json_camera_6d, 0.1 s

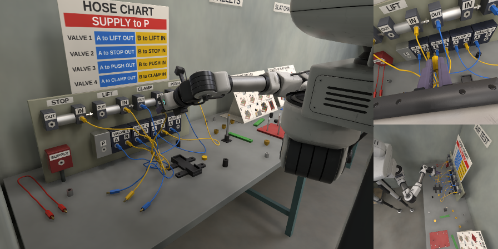R -86 -51 815, -58 25 77, 74 -22 63, 11. Base. Camera 504, 2 -93 -36
{"arm": {"position": [-0.086, -0.051, 0.815], "rotation": [-0.330, -0.942, 0.062, 0.742, -0.218, 0.633], "gripper": 0.011}, "base": [0.000, 0.000, 0.000]}

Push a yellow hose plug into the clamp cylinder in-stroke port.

{"arm": {"position": [-0.070, -0.075, 0.868], "rotation": [-0.316, -0.948, 0.038, 0.742, -0.222, 0.632], "gripper": 0.000}, "base": [0.000, 0.000, 0.000]}
